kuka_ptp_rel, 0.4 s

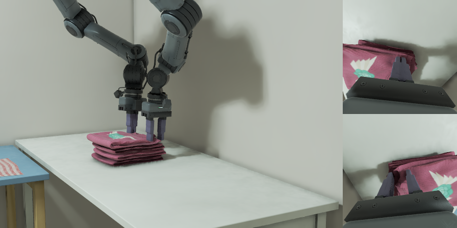R joints 44 18 -92 75 -58 -34 47, 342 -54 83, -4 5 -100, -100 -1 4, 34. L joints 40 23 -85 78 -63 -33 44, 329 90 85, -11 -5 -99, 99 0 -11, 3. Torso joints 667. Base. Camera -631 -1607 437, 55 82 -15, 83 -56 0

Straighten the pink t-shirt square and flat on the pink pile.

R: PTP_REL {A1 0.18, A2 -0.32, A3 0.13, A4 -0.77, A5 -0.02, A6 0.35, A7 -0.38}
R: GRIP(33.9)
L: PTP_REL {A1 0.24, A2 -0.19, A3 0.16, A4 -0.32, A5 -0.28, A6 0.18, A7 -0.04}
L: GRIP(0.0)
